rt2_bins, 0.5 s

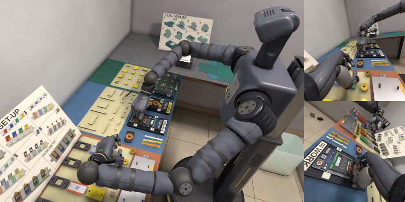R 503 54 6, 2 7 -100, 15 99 8, 0, tips 18 40 105, 21 50 106, 6 44 65, -10 42 58, -22 42 53. L 518 308 71, -34 -53 -78, -43 82 -38, 4, tips 18 -34 107, 18 -61 108, 6 -43 73, -10 -40 66, -21 -39 59. Base. Camera 330 800 790, 13 -75 -65, -96 -25 10

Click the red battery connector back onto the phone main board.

0 128 129 145 128 128 128 255 128 128 128 128 128 128 128 128 127 128 129 127 128 128 128 128 128 128 128 128 128 245 128 128 128 128 128 128 128 128 128 128 128 128 128 128 128 128 128 128
